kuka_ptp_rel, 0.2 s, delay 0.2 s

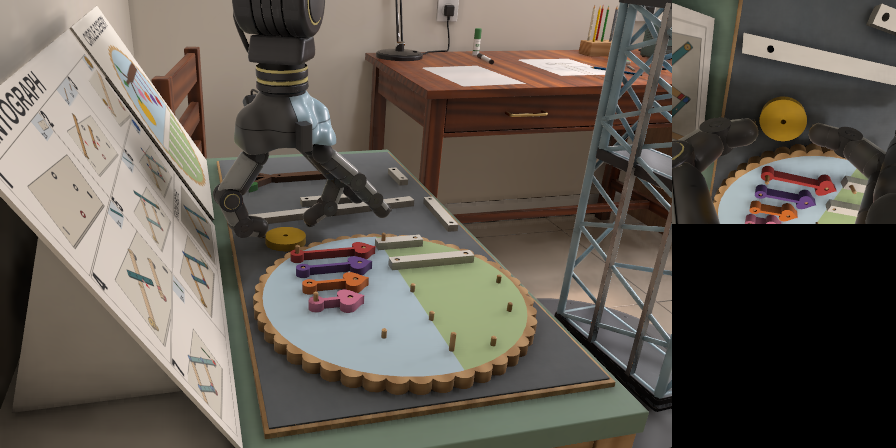R joints 2 80 23 85 -56 29 -135, 714 174 791, -2 -1 -100, -98 -18 2, 49, tips 0 -38 159, 30 122 159, 0 35 160, -30 125 157. Torso joints 776. Camera 882 869 1123, -29 -86 -42, -95 31 2

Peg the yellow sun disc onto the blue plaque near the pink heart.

PTP_REL {A1 -0.09, A2 0.32, A3 -0.12, A4 -0.23, A5 -0.07, A6 -0.15, A7 0.05}
GRIP(49.2)
